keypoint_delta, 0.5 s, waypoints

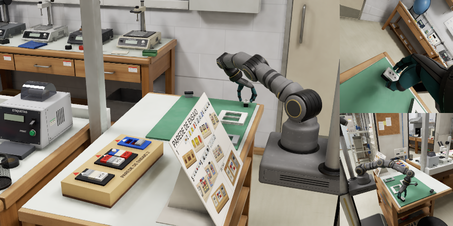R 358 749 2009, 0 100 0, 99 0 -13, 36, tips 13 15 104, 18 63 105, 3 64 105. Base. Camera 793, 0 38 93, 100 0 0

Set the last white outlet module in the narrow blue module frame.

R500506500517500499484500502t500509500i500492500m500491500 B500500500
